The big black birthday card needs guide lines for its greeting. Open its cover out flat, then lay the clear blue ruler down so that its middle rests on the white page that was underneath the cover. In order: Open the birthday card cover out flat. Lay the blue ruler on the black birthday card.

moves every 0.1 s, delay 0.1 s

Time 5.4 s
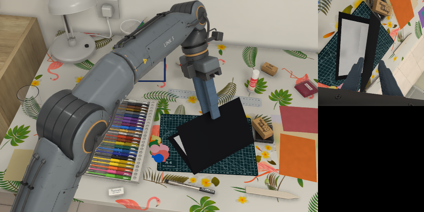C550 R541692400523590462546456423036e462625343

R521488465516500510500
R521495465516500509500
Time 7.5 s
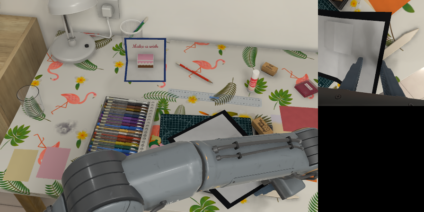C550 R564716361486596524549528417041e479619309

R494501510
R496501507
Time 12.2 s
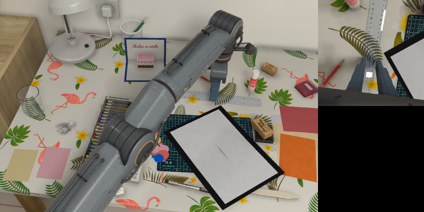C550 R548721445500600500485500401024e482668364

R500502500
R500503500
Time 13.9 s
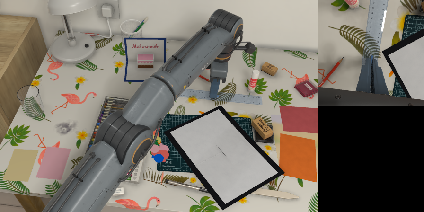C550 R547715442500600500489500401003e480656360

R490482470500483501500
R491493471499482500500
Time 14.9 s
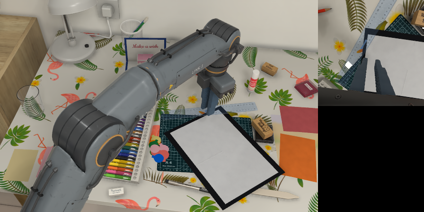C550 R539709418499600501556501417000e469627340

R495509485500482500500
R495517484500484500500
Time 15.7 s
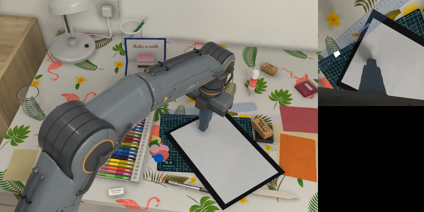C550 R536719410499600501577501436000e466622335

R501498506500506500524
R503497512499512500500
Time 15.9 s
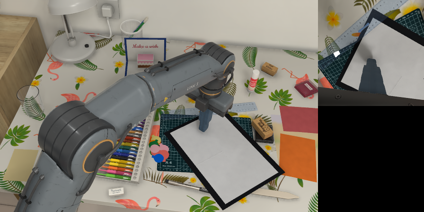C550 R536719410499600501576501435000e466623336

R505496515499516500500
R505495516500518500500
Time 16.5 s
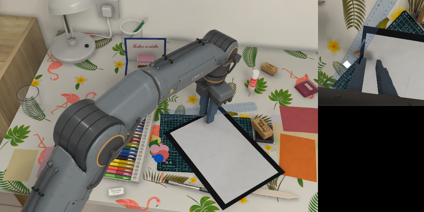C550 R540717420499600500545500411024e471631344

R506501516500518500500
R506502515500517500500
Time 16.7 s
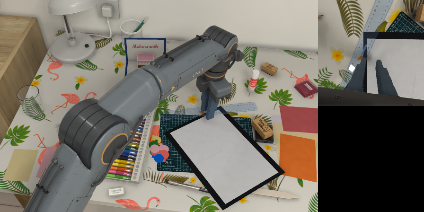C550 R541717424500600499532500405024e472635347

R504502513500514500500
R503502511500512500500
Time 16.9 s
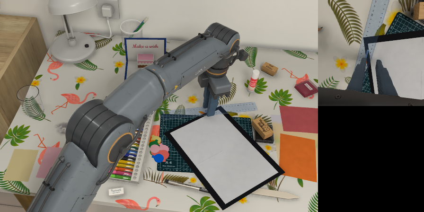C550 R542717427500600499520499402024e474638349

R502501506
hold
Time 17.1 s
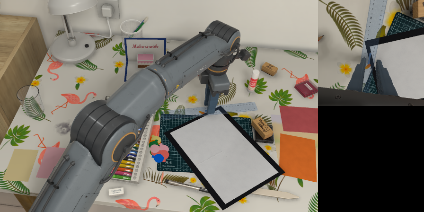C550 R543718429499600499512499401024e475640350

R500499500501500499500
hold
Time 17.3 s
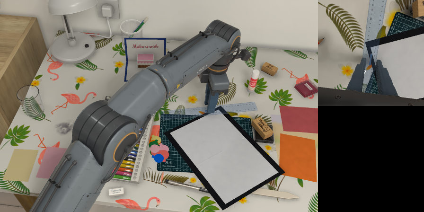C550 R543718430500600499512499401024e474639350

R500500500500500500500
hold
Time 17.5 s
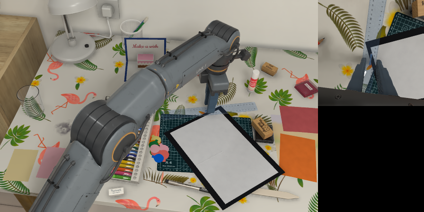C550 R543717430500600500512500401024e474639350

R500500500
hold
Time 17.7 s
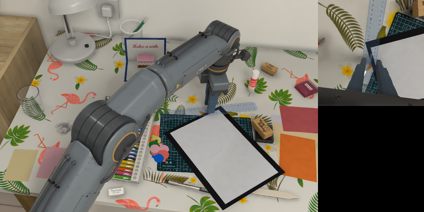C550 R543718430500600500512500401024e474639350

R499501501
R499503502
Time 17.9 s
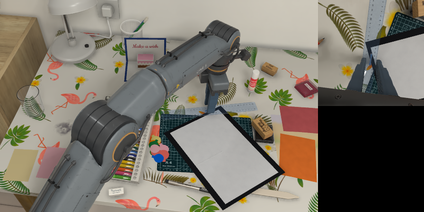C550 R543718430500600500512500401024e474639350

R499505501
R500505500
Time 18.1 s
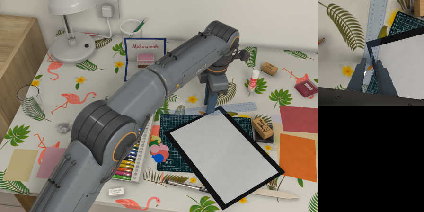C550 R543719430500600500512500401024e474640351

R500505500
R500505500
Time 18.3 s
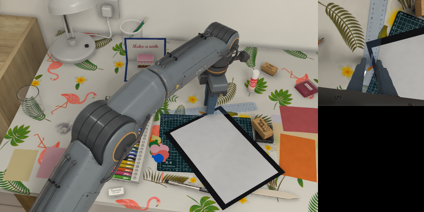C550 R543720430500600500512500401024e474640351

R500505500
R500505500
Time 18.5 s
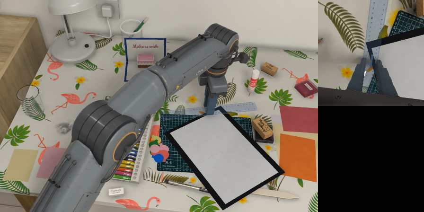C550 R543721430500600500512500401024e474640351

R500505500
R500504500
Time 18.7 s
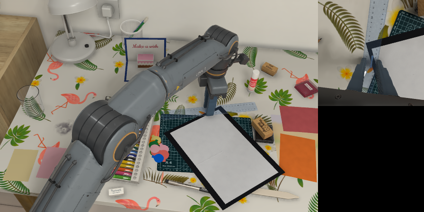C550 R543722430500600500512500401024e474640351

R500500500
hold
hold
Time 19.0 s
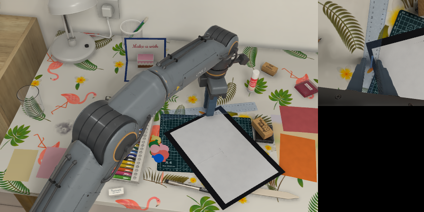C550 R543722430500600500512500401024e474640351

hold
hold
hold
R500500500500500500476
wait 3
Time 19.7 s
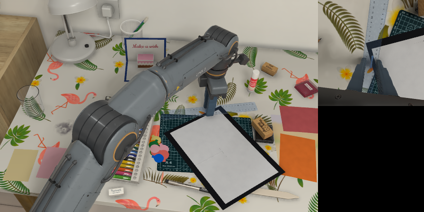C550 R543722430500600500512500401018e474640351

hold
hold
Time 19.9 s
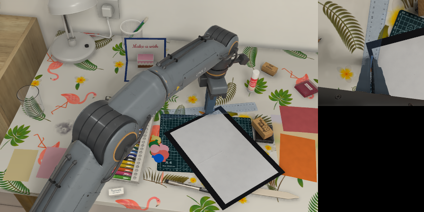C550 R543722430500600500512500401003e474640351

hold
hold
R499487497501498500500
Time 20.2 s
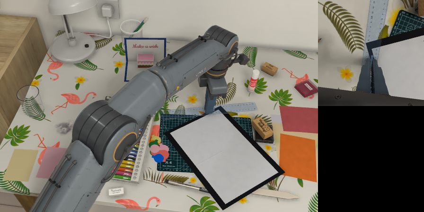C550 R543722430500600500512500401003e474640351

R498475493501495500500
R496471488500490500500
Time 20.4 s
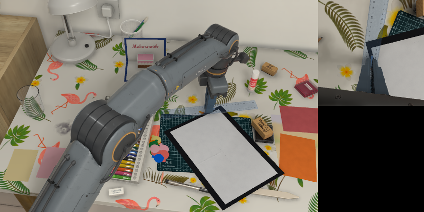C550 R542717429500600501516501401003e473637349

R495477485499485500500
R495485484500483500500
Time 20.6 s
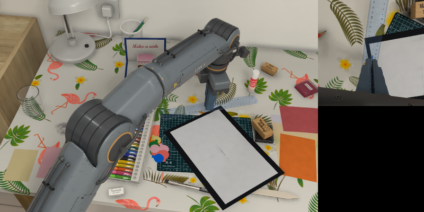C550 R541711425500600500527500404003e472634346

R495494484500482500500
R496498484499482500500
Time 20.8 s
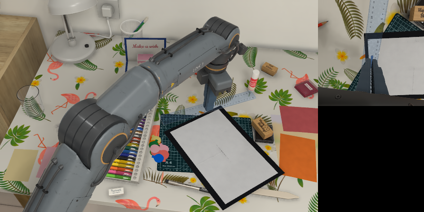C550 R540710422500600500540500408003e470630343

R496499485499482500500
R495501485500481501500
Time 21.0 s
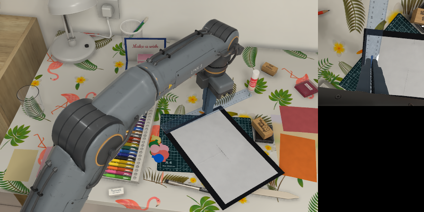C550 R539710419500600500553500415003e469627341

R495503485500482500500
R495510484500482500500
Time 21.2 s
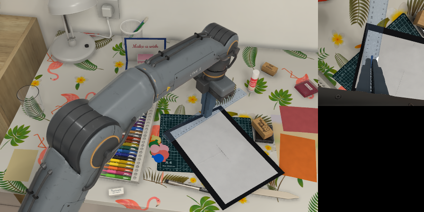C550 R538711415500600500564500423003e467625338

R495517485500483500500
R496521488500489500500
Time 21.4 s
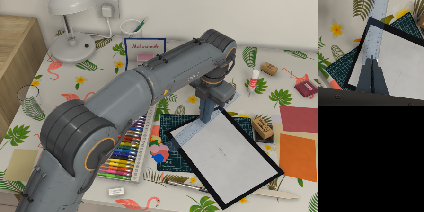C550 R537715412500600500574500433003e466623336

R497520492500495500500
R499513496
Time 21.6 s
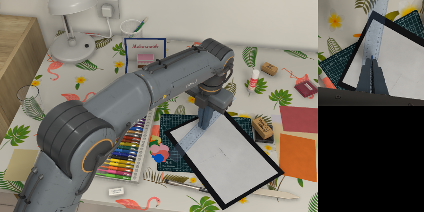C550 R536719410500600500577500436003e466622335

hold
hold
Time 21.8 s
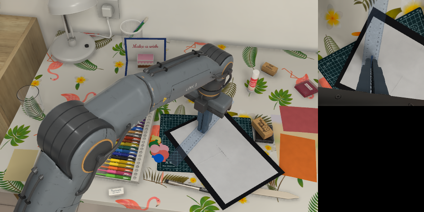C550 R536720410500600500577500436003e466622335

R500500500
R500502500
R500504500
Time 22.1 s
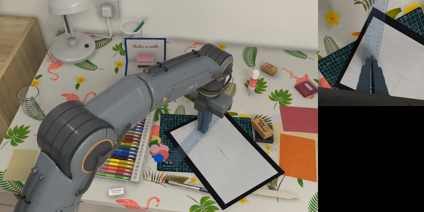C550 R536720410500600500577500436003e466622335

R500504500
R500504500
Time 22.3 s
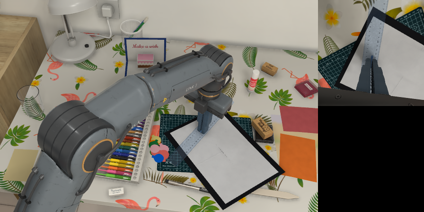C550 R536721410500600500577500436003e466623336

R500504500
R500500500
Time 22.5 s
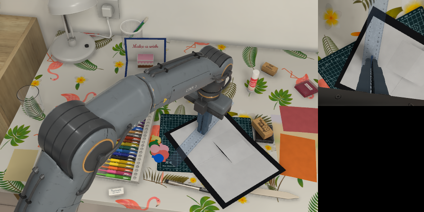C550 R536722410500600501577500436003e466623336

hold
hold
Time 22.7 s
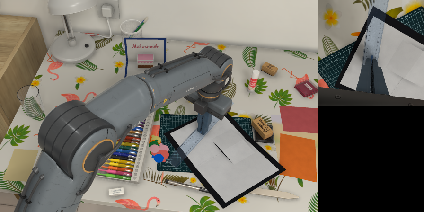C550 R536722410500600500577500436003e466623336

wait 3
R500500500500500500516
hold
hold
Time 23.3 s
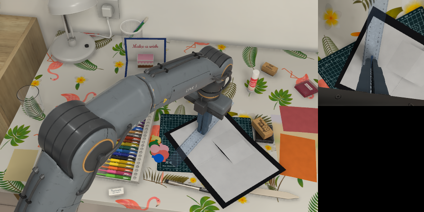C550 R536722410500600500577500436003e466623336

hold
hold
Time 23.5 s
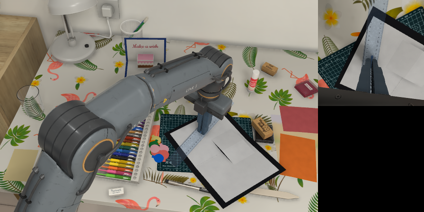C550 R536722410500600500577500436019e466623336

hold
R500499500
R500493500
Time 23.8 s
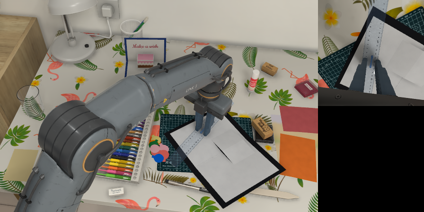C550 R536722410500600500577500436019e466623336

R500485500
R500477500
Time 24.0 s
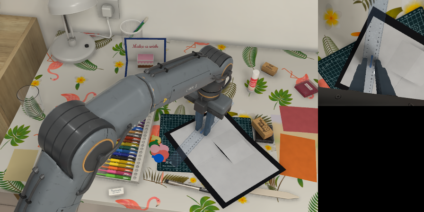C550 R536720410500600500577500436019e466622335

R500471500
R500467500
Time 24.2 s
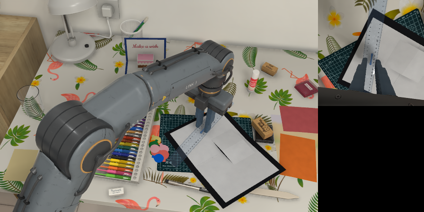C550 R536714410500600500577500436019e465621334

R500464500
R500468500
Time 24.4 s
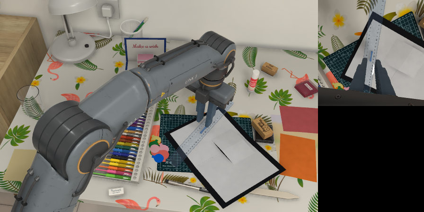C550 R536707410500600501577500436019e464620333

R500474500
R500484500
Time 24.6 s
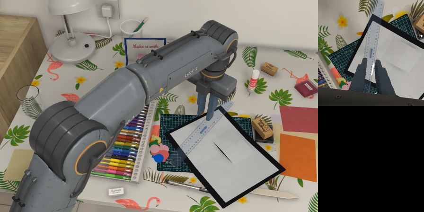C550 R536700410500600500577500436019e464620333

hold
R500499500
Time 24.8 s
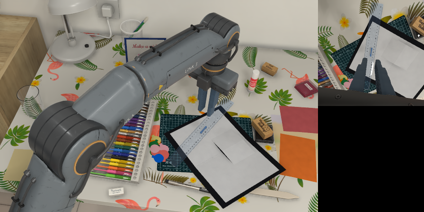C550 R536697410500600500577500436019e464620333

hold
R500500500500500500507
R498502493500504500500
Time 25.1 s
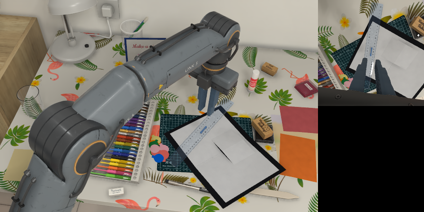C550 R536697410500600500577500436019e464620333

R494504484500511500500
R492504478500515500500
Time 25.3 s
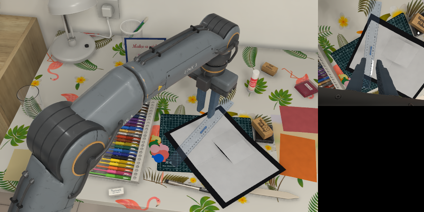C550 R535698406500600500572500430026e462618330

R491506475500517500500
R491506474500518500500
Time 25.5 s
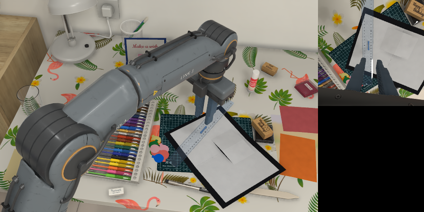C550 R533699401500600501562500422026e459614326

R491505474500518500500
R491506475499518500500
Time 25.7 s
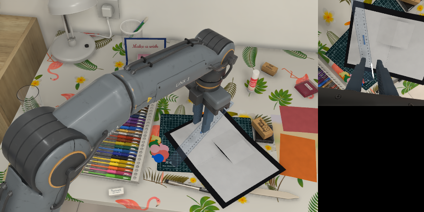C550 R531700395500600501550500414026e456612322

R491506475499518500500
R491506475500518500500
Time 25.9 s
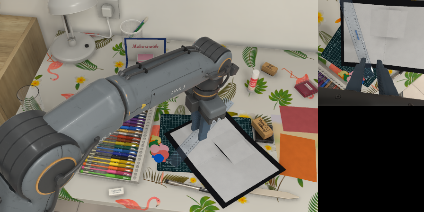C550 R529702390500600500538500407026e454609318

R491505475500518500500
R491506474499518501500
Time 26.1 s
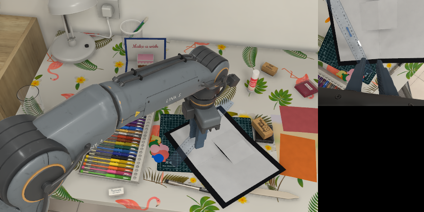C550 R526703384500600500524500403026e451607315

R491507474500518500500
R491509475500518500500
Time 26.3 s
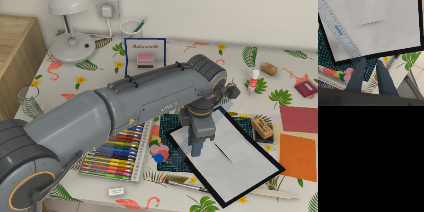C550 R524705378500600500510500401026e448605311

R491512475499517500500
R491517474499517500500
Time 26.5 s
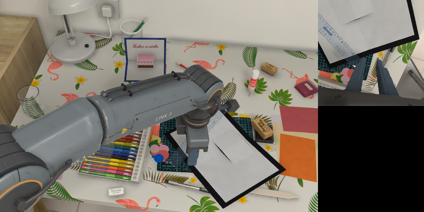C550 R522708373500600500497500400026e446604308

R491520474500517500500
R493522478500515500500
